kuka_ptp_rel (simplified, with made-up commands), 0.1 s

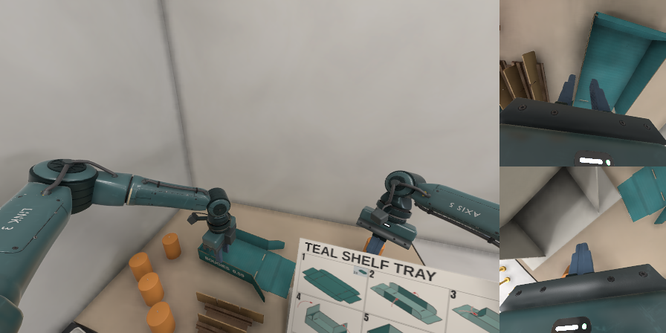R joints 85 34 -91 70 -74 92 -118, 511 -186 1018, -28 18 -94, 45 89 4, 0. L joints 92 43 -116 96 89 -65 -46, 473 220 932, 1 0 -100, 99 -16 1, 28. Torso joints 491. Base. Head 16 27. Camera 117 26 1448, 85 25 -45, 28 -96 0

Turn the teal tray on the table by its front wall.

R: PTP_REL {A1 0.00, A2 0.03, A3 0.00, A4 0.06, A5 0.00, A6 -0.01, A7 0.02}
L: PTP_REL {A1 -1.11, A2 -0.48, A3 -0.16, A4 -0.57, A5 -0.74, A6 0.85, A7 0.30}
